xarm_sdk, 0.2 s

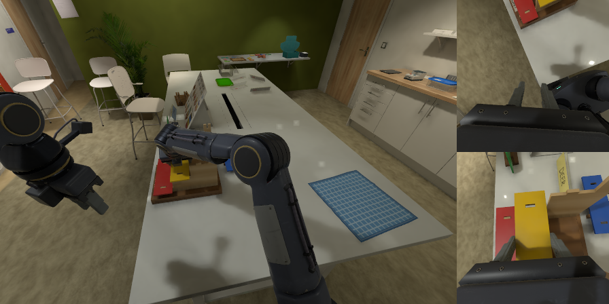R 671 -57 119, 52 -9 -85, -17 -99 0, 69. L 388 149 284, 11 -9 -99, -61 -79 1, 34. Base. Head -21 38. Camera 54 -31 619, 74 -29 -61, -36 -93 0
right.set_servo_cartesian([670.9, -57.0, 119.2, 179.9, -31.9, -9.8])
right.set_gripper_position(532)
left.set_servo_cartesian([388.3, 148.9, 284.1, 179.7, -8.2, -37.8])
left.set_gripper_position(260)
base.move(0.0, 0.0, 0.0)
head.move(-21.2, 37.5)

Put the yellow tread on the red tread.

right.set_servo_cartesian([670.2, -58.6, 115.4, 179.8, -32.4, -9.2])
right.set_gripper_position(455)
left.set_servo_cartesian([388.3, 148.8, 284.1, 179.7, -8.2, -37.8])
